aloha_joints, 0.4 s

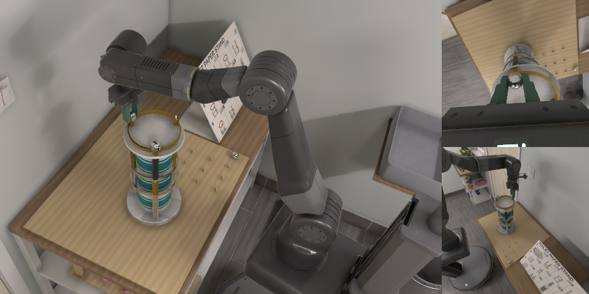R joints -13 36 61 0 83 -163, 625 64 1156, 0 0 -100, -7 -100 0, 26. Torso joints 515. Base. Camera 39 702 2066, 27 -58 -76, -83 -54 11
[-0.226, 0.625, 1.068, 0.002, 1.445, -2.842, 0.23, 0.515, 0.000, 0.000, 0.000]

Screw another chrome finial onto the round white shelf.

[-0.227, 0.628, 1.067, -0.001, 1.442, -2.020, 0.00, 0.515, 0.000, 0.000, 0.000]
